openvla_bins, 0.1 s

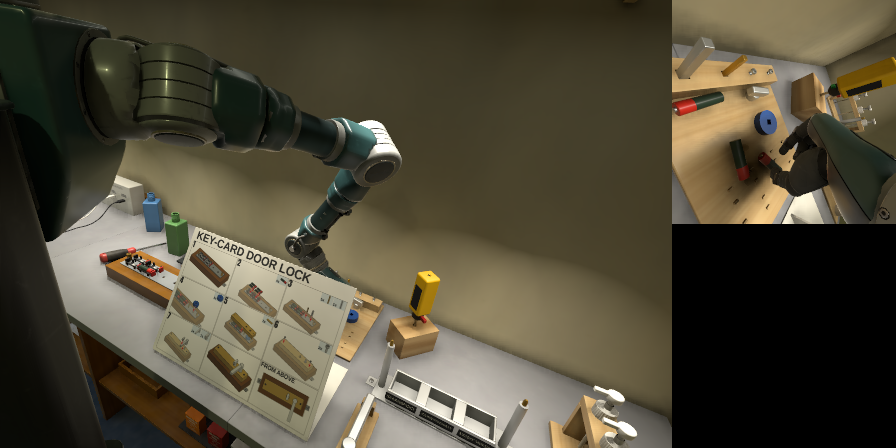R -4 248 874, -10 99 8, 99 10 2, 10, tips 15 29 124, 16 65 125, 6 43 74, -10 40 66, -21 40 59. Base. Camera 637, 11 -90 -42

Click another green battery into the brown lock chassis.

127 133 128 128 128 128 30 128 128 128 128 128 128 128 128 128 128 128 128 128 128 128 128 128 128
